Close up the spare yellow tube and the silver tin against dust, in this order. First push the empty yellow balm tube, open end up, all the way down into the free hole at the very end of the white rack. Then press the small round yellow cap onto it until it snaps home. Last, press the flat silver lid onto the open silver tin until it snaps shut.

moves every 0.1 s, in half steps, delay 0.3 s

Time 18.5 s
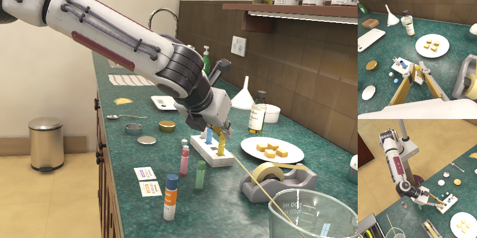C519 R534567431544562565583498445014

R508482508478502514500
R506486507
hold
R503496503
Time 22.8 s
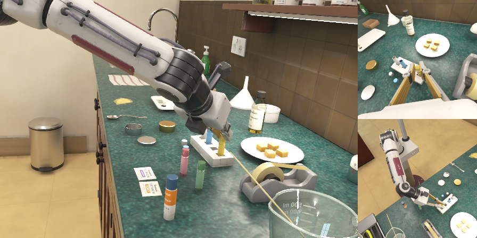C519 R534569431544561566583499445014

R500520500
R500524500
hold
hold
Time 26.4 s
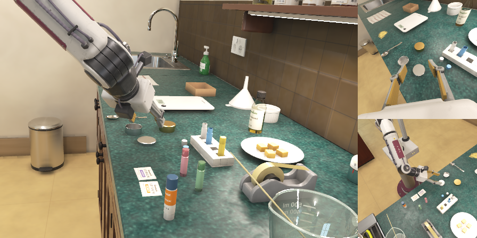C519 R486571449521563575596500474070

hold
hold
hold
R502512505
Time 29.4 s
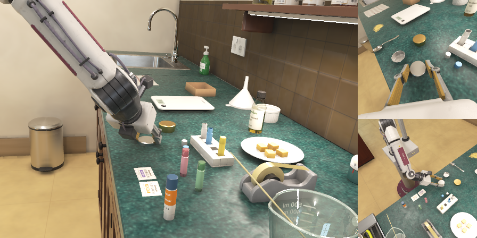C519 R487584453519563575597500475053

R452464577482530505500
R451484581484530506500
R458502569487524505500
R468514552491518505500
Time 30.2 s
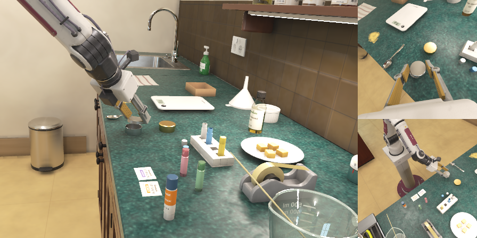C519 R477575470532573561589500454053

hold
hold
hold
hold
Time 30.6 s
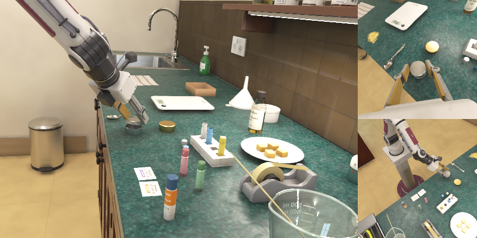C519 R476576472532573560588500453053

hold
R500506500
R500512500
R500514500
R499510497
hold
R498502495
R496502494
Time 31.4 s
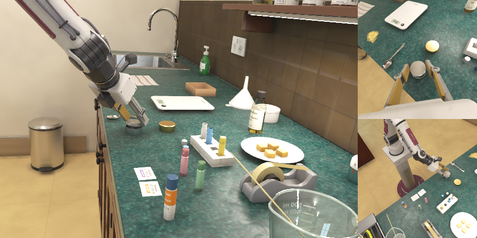C519 R476577472532573560588500453053

R496500494
R496502494505500498500
R497502497509500495500
R497504497512498492500
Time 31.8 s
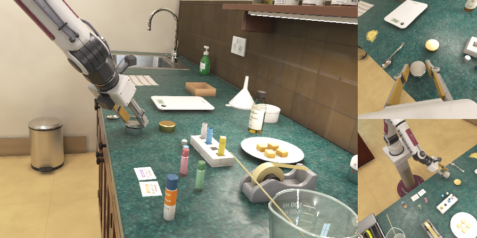C519 R476578471532573560588500453053

R497504497514500493500
R497504497514500493500
R500504496514500493500
hold
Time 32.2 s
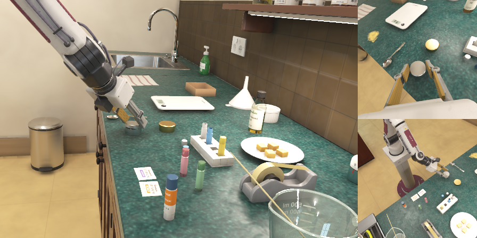C519 R475578470533570563589500453053

hold
hold
hold
hold
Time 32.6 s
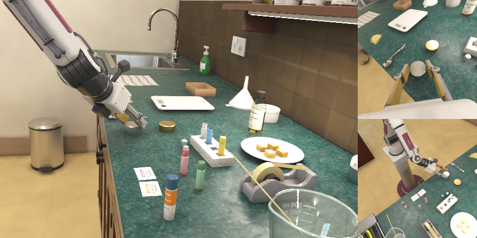C519 R475579469536564568589500454053

R500504500
R500506500
R500508500
R500508500
hold
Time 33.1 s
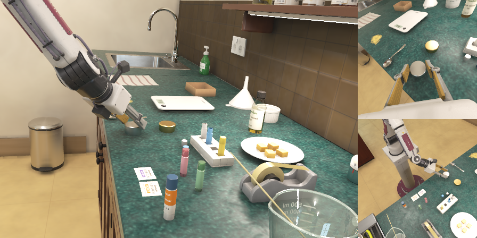C519 R475579469536564568589500454053

hold
hold
R498504499500500500511
hold
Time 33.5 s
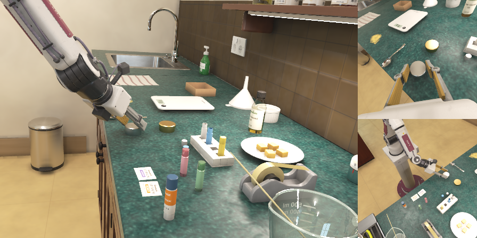C519 R475580469536563568589500454053

hold
hold
R500502500
hold
hold
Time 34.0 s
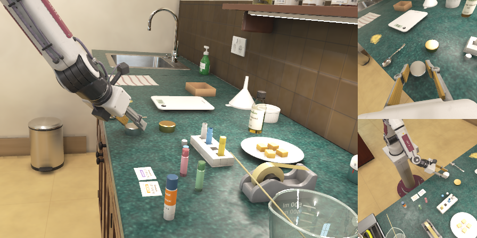C519 R475580469536563569589500454055

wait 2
R500490500
R500480500
R500476500
R499480502
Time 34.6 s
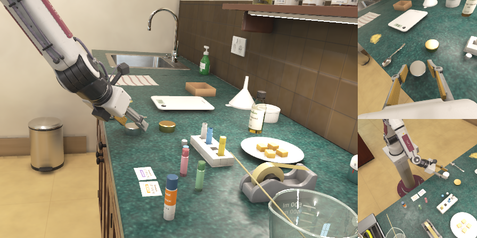C519 R475581469536564568589500454064

R499486502
hold
hold
hold
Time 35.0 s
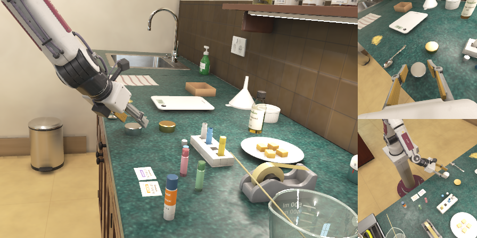C519 R475577469536564568589500454064

R502500501500500500460
R502500501500500500460
R500500500500500500460
R500500500500500500460
hold
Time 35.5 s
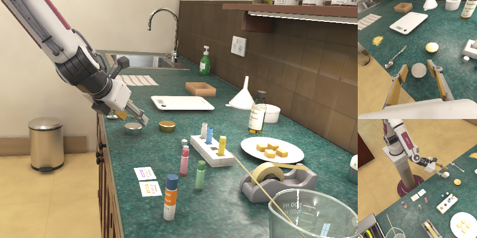C519 R475577470536564568589500454064

hold
hold
hold
hold
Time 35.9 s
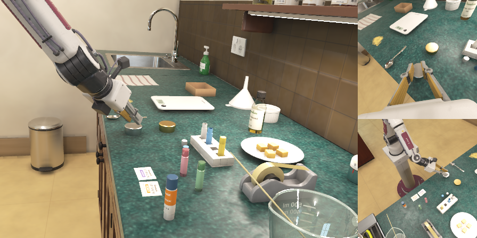C519 R475577470536564568589500454024

R500502500
hold
R500504500
R500508500
R500512500
R500514500
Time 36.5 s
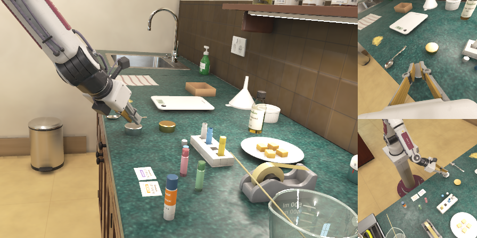C519 R475577470536564568589500454017

R500514500
R500516500
R500522500
R498526499
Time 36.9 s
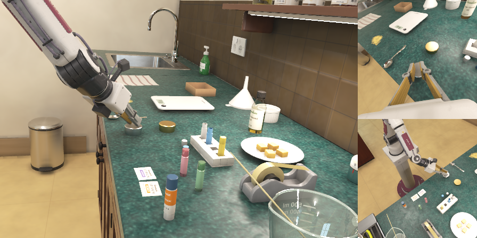C519 R475578470536563569589500454017

hold
R498526499
hold
hold
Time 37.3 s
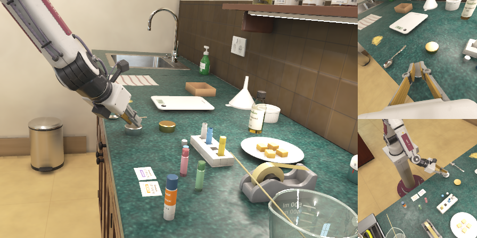C519 R475578470536562569589500454017

R498506499495500502540
R498482499495500502540
R497450497495500502540
R495418491497500501540
R491400481499500502540
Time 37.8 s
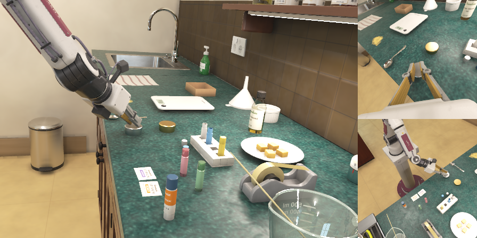C519 R475578470537562570589499454017

R486398472500500500523
R482406466
R481416465
R483432470
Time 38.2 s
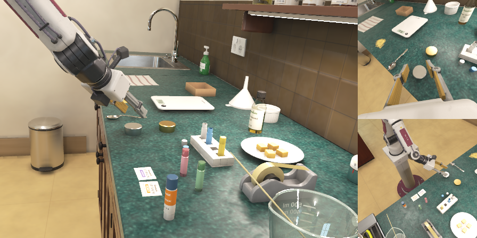C519 R474568468536563568589499454057

R487448475
R492468483
hold
hold
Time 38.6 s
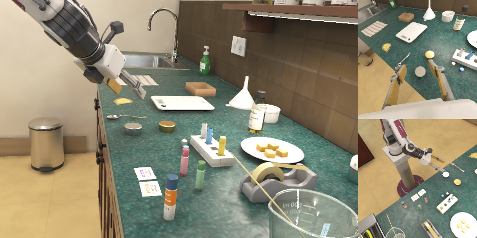C519 R471554463536563568589499454071

hold
hold
hold
hold
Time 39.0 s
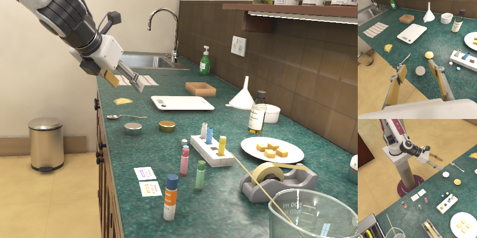C519 R470550461536563568589499454071

hold
hold
hold
hold
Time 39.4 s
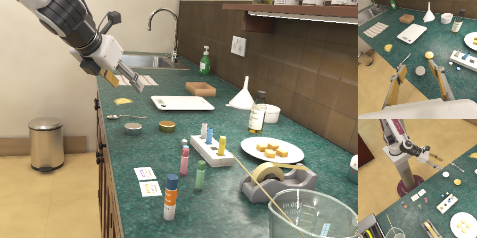C519 R470550461536563568589499454071

hold
hold
hold
hold
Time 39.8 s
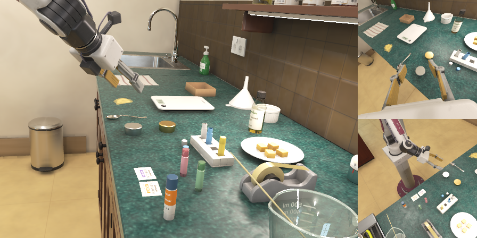C519 R470550461536563568589499454071

done
